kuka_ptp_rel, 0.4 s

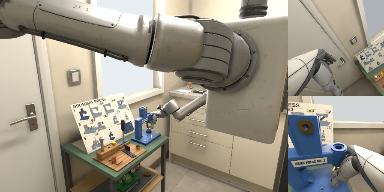R joints 32 60 -71 91 -2 -29 130, 664 -320 838, 25 46 -85, 90 -44 2, 6, tips 17 35 123, 19 67 124, 7 48 73, -11 45 64. L joints 89 64 -37 110 80 -108 61, 617 236 1448, 0 0 -100, -100 0 0, 104, tips 9 10 133, 25 -112 135, 6 -113 135, -11 -113 131. Torso joints 830. Camera -46 585 1342, 62 -75 -24, -77 -63 -1

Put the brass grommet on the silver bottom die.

R: PTP_REL {A1 1.21, A2 0.56, A3 -1.53, A4 0.35, A5 2.10, A6 -0.10, A7 -1.00}
R: GRIP(0.0)
